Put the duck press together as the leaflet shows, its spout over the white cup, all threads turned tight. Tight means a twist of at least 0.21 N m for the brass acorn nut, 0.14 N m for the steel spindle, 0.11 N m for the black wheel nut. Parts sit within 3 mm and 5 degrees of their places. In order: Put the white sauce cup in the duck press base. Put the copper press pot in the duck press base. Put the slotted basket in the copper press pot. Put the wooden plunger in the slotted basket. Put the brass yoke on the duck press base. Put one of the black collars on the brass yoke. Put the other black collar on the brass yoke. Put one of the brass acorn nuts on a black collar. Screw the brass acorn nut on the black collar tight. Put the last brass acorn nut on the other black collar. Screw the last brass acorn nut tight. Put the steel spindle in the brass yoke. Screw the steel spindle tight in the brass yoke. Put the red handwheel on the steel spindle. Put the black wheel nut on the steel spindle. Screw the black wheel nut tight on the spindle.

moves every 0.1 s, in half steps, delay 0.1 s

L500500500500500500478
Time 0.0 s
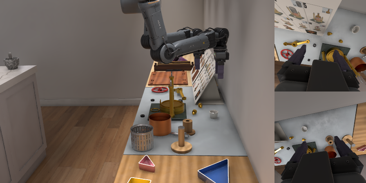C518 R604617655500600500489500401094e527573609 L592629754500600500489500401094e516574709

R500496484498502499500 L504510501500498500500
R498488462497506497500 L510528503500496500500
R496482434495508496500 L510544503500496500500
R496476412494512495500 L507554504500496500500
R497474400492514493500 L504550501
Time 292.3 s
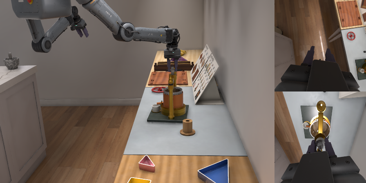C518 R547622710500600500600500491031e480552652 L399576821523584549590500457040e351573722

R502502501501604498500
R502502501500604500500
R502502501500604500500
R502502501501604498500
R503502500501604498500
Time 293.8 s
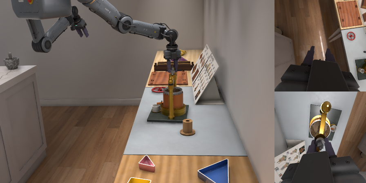C518 R547623710500600500400500495031e478541670 L400576821523584549590500457040e351573722

R501502498500602500500
R501502498500604500500
R501502498500604500500
R500502500500596500512
R500502500500560500500
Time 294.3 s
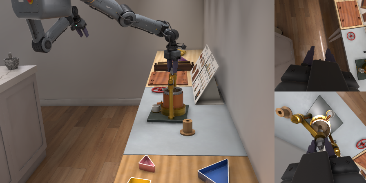C518 R547623710500600500450500586031e483532674 L400576821523584549590500456040e351573722

hold
R500500500500502500500
hold
hold
hold
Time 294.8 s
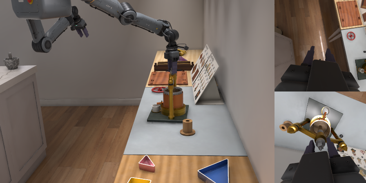C518 R547624710500600500466500594043e483531674 L400576821523584549590500456040e351573722

hold
R500500500500456500500
R500500500500410500500e485522495
R498502499500396500500
R500502500500396500500
R500500500500396500500
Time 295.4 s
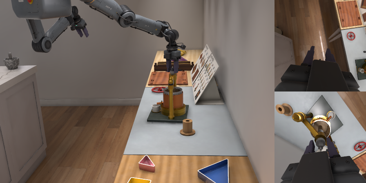C518 R547624710500600500417500555043e480536672 L400576821523584549590500456040e351573722

R500500500500396500500
R499502502500396500500e486534480
R500500500500396500500
R501500498500396500500
R501500498500396500500
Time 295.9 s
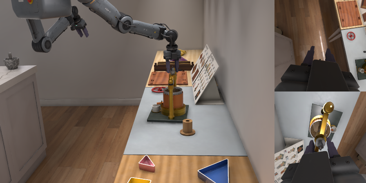C518 R547623710500600500409500459043e477544667 L400576821523584549590500456040e351573722

R500500500500396500500
R500502500500398500500
R500500500500398500500
R500500500502396501500
R500500500502396501500
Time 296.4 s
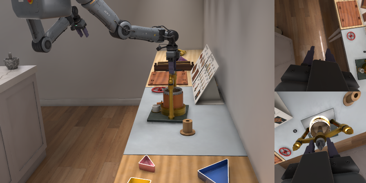C518 R547623710501600500485500401043e476551659 L400576821523584549590500456040e351573722

R502500501500398500500
R500502500500398500500
R500500500502396501500
R501500498502396501500
R501500498500398500500
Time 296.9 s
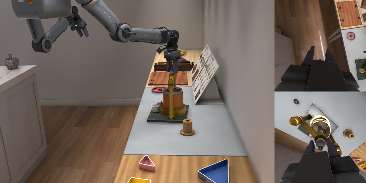C518 R547624710500600500576500435043e478553654 L400576821523584549590500456040e351573722

R500500500500398500500
R499500502500396500500
R502498501500396500500
R502500501502398501500
R500500500502398501500
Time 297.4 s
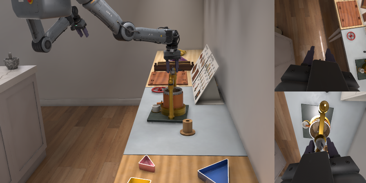C518 R547624710501600500598499519043e482551652 L400576821523584549590500456040e351573722

R500500500500396500500
R500500500500396500500
R500498500500398500500
R500498500500398500500
R500500500499396502500
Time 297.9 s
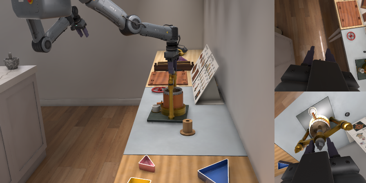C518 R547624710501600500528500596043e492542652 L400576821523584549590500456040e351573722

R500500500499396502500
R500500500500398500500e515478507
R500500500500398500500
R500500500500402500500
R502498501500440500500
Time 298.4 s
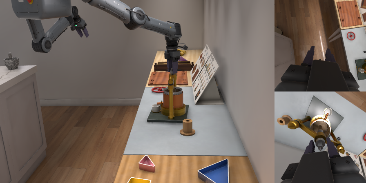C518 R547624710501600500435500576043e496534655 L400576821523584549590500457040e351573722

hold
R498500499500498500500
hold
hold
R500500500500500500460
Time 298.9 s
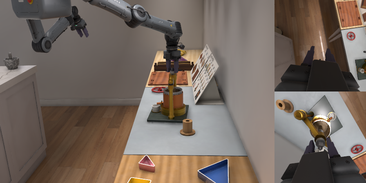C518 R547623710501600500423501564043e496534655 L400576821523584549590500456040e351573722

R500500500500500500460
R500500500500500500460
hold
R500500500500500500460
hold
R500500500500508500500
R500502500500546500500
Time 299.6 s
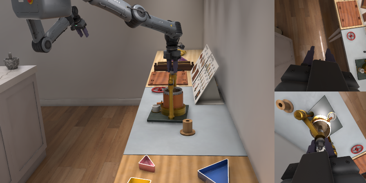C518 R547623710501600500423500564031e496534655 L400576821523584549590500456040e351573722

R500502500500588500500
R500502500502606501500e485526490
R502502501502608501500
R502502501502608501500
R502502501500610500500
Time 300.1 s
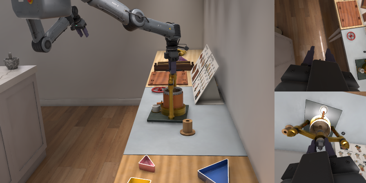C518 R547624710500600500498500600031e493540653 L400576821523584549590500456040e351572722

R502502501501610498500e472538492
R502502501501608498500
R502502501501608498500
R502502501501608498500
R502502501501608498500
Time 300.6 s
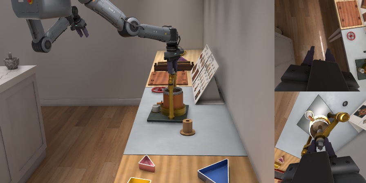C518 R547624710500600499586500552031e485549652 L400576821523584549590500456040e351573722

R502502501501608498500
R502502501501608498500
R502502501501608498500
R502502501501608498500
R502502501501608498500
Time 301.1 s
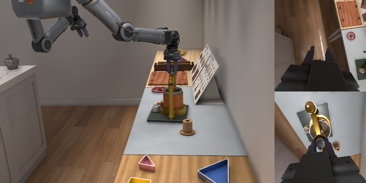C518 R547625710500600500588500452031e479553654 L400576821523584549590500457040e351573722

R502502501501608498500
R502502501501608498500
R502502501501608498500
R502502501501608498500
R502502501500606500500
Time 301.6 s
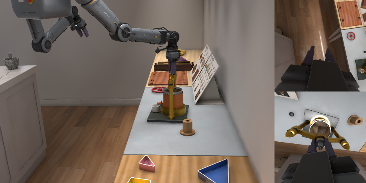C518 R547625710500600500503500400031e476552659 L400576821523584549590500457040e351573722

R502502501500606500500
R502502501500608500500
R502502501500600500500
R502502501500562500500
hold
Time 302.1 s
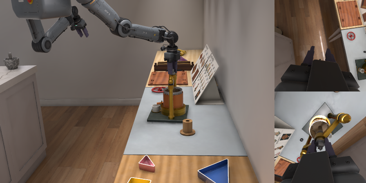C518 R547625710500600500423500436031e477546665 L400576821523584549590500457040e351573722

hold
hold
R502500501500510500500
R502500501500522500500
R502500501500524500500
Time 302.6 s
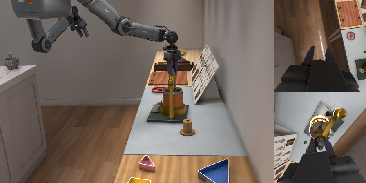C518 R547625710500600500414500449031e477544667 L400576821523584549590500456040e351573722

R502500501500524500500
R502500501500526500500
R502500501500524500500
R502500501500518500500
R500500500500500500500
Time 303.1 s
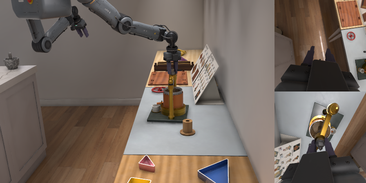C518 R547626710500600500405500470031e478542669 L400576821523584549590500456040e351573722

hold
hold
hold
hold
R500500500500516500500
R500500500500534500500
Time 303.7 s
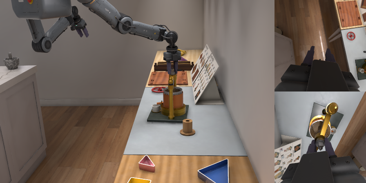C518 R547626710500600500404500471031e478542669 L400576821523584549590500456040e351573722

R500500500500542500500
R500500500500544500500
R500500500500546500500
R500500500500544500500
R500498500500546500500
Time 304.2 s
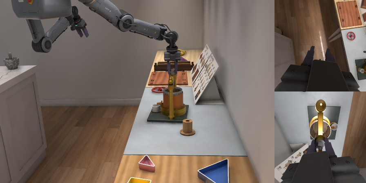C518 R547626710500600500400500509032e479539671 L400576821523584549590500456040e351573722

R500498500500546500511
R500498500500542500500
R500498500500536500500
R500500500500532500500
R500500500500526500500
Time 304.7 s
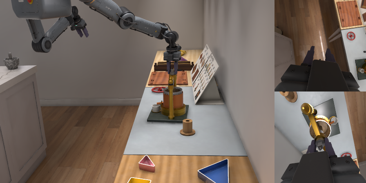C518 R547626710500600500409500541032e481536672 L400576821523584549590500456040e351573722

R500498500500520500500
R500498500500514500500
R499500502500508500500
hold
R500500500
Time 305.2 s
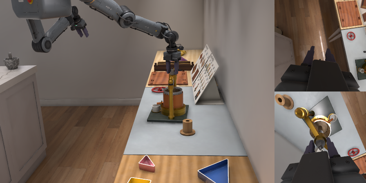C518 R547626710500600500417500556043e481535672 L400576821523584549590500456040e351573722

hold
R500500500500492500500
R500500500500456500500
R500500500500418500500
R501500498500402500500e486530485
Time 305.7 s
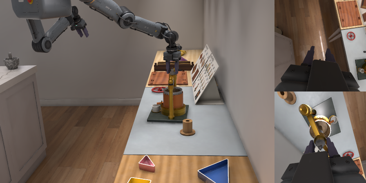C518 R547625710500600500404500527043e480537672 L400576821523584549590500456040e351573722

R501502498500398500500
R500502500500396500500
R500500500500398500500
R500500500500398500500
R500500500500398500500
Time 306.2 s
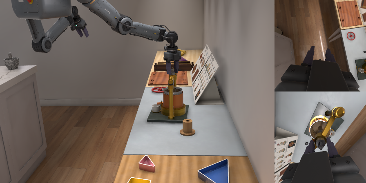C518 R547625710500600500424500434043e477545666 L400576821523584549590500456040e351573722

R500500500500400500500
R500500500502400501500
R500502500502398501500
R501500498501406498500
R498500499501442498500
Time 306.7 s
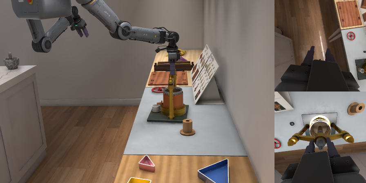C518 R547626710500600500502500400043e476550660 L400576821523584549590500456040e351573722

hold
hold
hold
R502478501 L483520496499506504515
R502454501500500500500 L464542493498514511500
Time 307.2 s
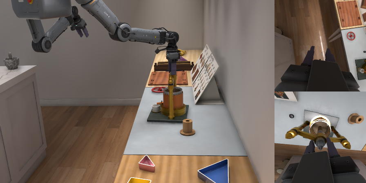C518 R547624710500600501518500402043e475553658 L398578821523584548589501455040e351573721

R503436497503498497500 L448562490495520515500
R501428493504494493500 L437572491496524517500
R501420477507488482500 L431580488496526517500
R500416463511484475500 L429580487496524517500
R497418448513482472500 L428578486494524516500
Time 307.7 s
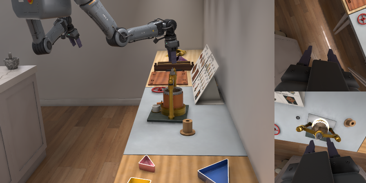C518 R547603706513599507527503404043e470561647 L381597818520589540576512436055e354574710

R498422441513482469500 L428578486494524516500
R499428436512484468500 L429574481494524516500
R499430433510484469500 L426574476493522515500
R499436436508486470500 L428570470494522513500
R500444442508488472500 L431568464495522512500
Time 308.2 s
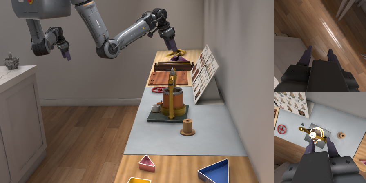C518 R547583689539590521543503410043e458570630 L361618812515594531557517420055e354574706

R501460456505490478500 L429568457492522512500
R501476472503494487500 L430566456492520512500
R500490487501498493500 L437560457494518510500
L443554456493516508500
L458540466495512506500
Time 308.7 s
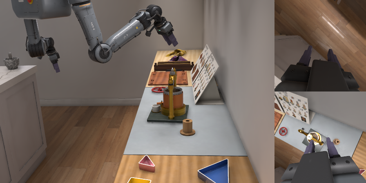C518 R547576682548584526548500412043e452573627 L343636800511597522539516410055e348575700

R502500501 L476526482497508503500
L488512492499504502500
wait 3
L500500500
hold
B504500495
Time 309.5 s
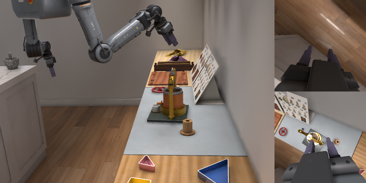C518 R547576682548584526547500412043e452572627 L340639797510597520536516408055e346575699

B512500486
B521500475
B529500466
B537500457
B544500448
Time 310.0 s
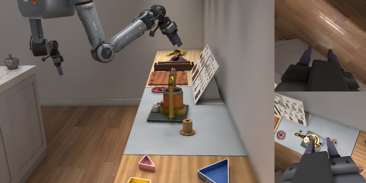C518 R554577676550584523541500409043e456572628 L355639806511597520529516406055e355575707

B550499441
B554498435
B558498430
B562498425
B565497423
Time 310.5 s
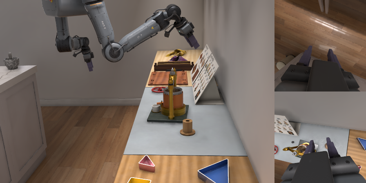C518 R575577654553584511519500402043e468573630 L412639826515597516506516401055e389575731

B566497422
B566497422
B564497423
B562497426
B559498430
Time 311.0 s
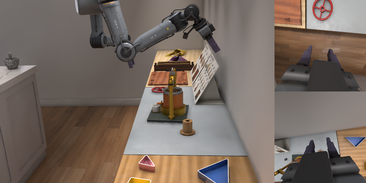C518 R596576616554584493486500401043e488573628 L497639832520597511474516405055e449575749

B555498435
B549499441
B543499448
B536500456
B529500465
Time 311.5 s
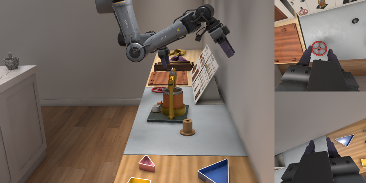C518 R602576586551584481464500407043e499573623 L556639819522597506453516413055e487575750

L497500500 B521500475
B513500485
hold
hold
hold
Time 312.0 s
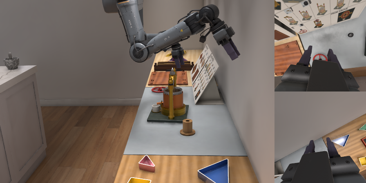C518 R603576577549584477458500409043e502572621 L572639812522597504447516416055e496575749

hold
hold
hold
L499502502
L487516510500506503500
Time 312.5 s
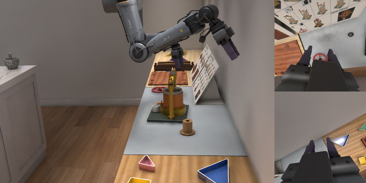C518 R603576578549584477458500409043e502572621 L571640813522597504447516416055e496575749

L472532518500512506500
L455548528502516507500
L444560534502520510500
L438566539502522513500
L439564537502522510500
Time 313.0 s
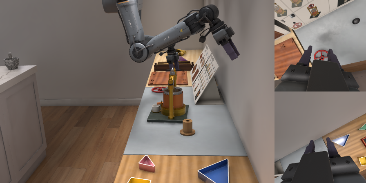C518 R603576578549584477458500409043e502572621 L561652819516599503435513425055e493575756

L438562536502524510500
L436562535501524511500
L436562538501522511500
L439564534499522510500
L444562531499522510500
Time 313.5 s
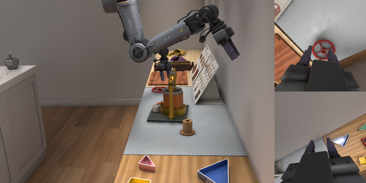C518 R603576578549584477458500409043e502572621 L542671830505600501418505443055e487572775

L454554526499520507500e512488544
L467540520500514506500e514492530
L481524510499508504500
L490510505
hold
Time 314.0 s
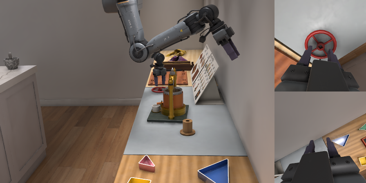C518 R603576578549584477458500409043e502572621 L534681835500600500412500453055e490569783

hold
hold
L502518501502502501500
L499534502
L499536502
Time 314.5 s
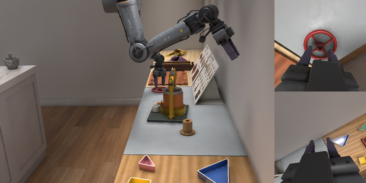C518 R603576578549584477458500409043e502572621 L533685835500600500411500454055e493569785

L500534500
L500528500
L500520500
L500510500
hold
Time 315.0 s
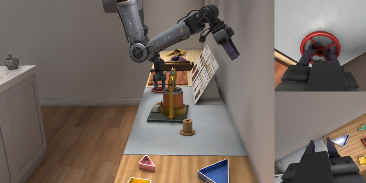C518 R603576578549584477458500409043e502572621 L533692835500600500411500454055e500567789

L500500500
L500500500500500500460
L500500500500500500460
L500500500500500500460
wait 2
L500500500500500500460
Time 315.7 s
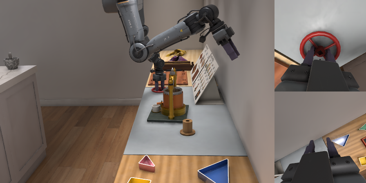C518 R603576578549584477458500409043e502572621 L533692835500600500411500454039e500567789

hold
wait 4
L500490500
L500480500
L500480503
L500484503
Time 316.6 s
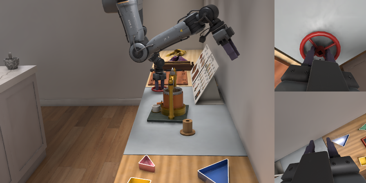C518 R602576577549584477458500409043e502572621 L533689835499600500411500454038e496568788

hold
hold
hold
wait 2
L502496501
R500490500e500490500 L502486501e497492495
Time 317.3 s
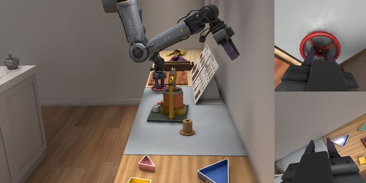C518 R603576577549584477458500409043e502572621 L533688835500600500411500454038e495568787

R500474500e500472500 L500470500e497476495
R502460501e500460500 L500460500e497462497
R502460501e500458500 L502458501e498458499
R500468500e499464502 L502464501e500464500
R500482500e499480502 L502478501e503478503
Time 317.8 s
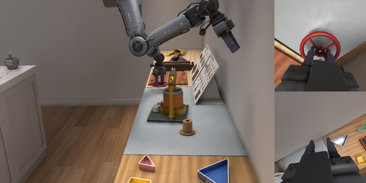C518 R603567577549584477458500409043e502563621 L533679835500600500411500454038e495559787

hold
hold
hold
hold
L498472496500508500500
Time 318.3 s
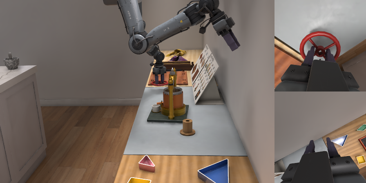C518 R603567577549584477458500409043e502563621 L533678835500600500411500454038e496558787

L493444486500516500500
L483428464500524500500
L480422443498530499500e413502441
L476426427498532499500e418498435
L474436420500530500500e424492438
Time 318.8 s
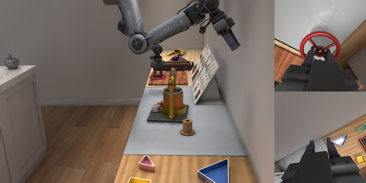C518 R603566577549584477458500409043e502562621 L529659823500600501403500476038e474559774

L475444413500530500500e432486441
L479448408500530500500e436482445
L484450405500530500500e442480451
L488450403497532500500e448478456
L498450404497532500500e456478462
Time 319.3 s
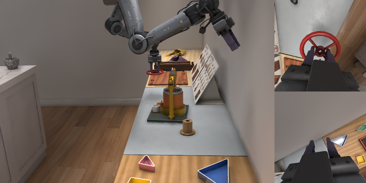C518 R603567577549584477458500409043e502563621 L524646801500600501400500502038e459555762

L508450404500530500500e462478470
L518450405500530500500e473484477
L527450410498530499500e486490483
L537450411498530499500e499498486
L543450413500530500500e510506485
